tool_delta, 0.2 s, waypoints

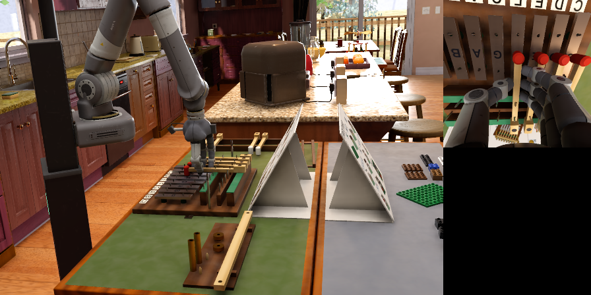R -102 541 1672, 3 100 7, 21 -7 98, 10, tips 0 -18 176, 30 15 178, 0 16 178, -30 15 178. Base. Camera 627, -2 27 96, 100 6 0

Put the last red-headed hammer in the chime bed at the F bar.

R500500500500500500497t500501500i500499500m500499500r500499500 B500500500
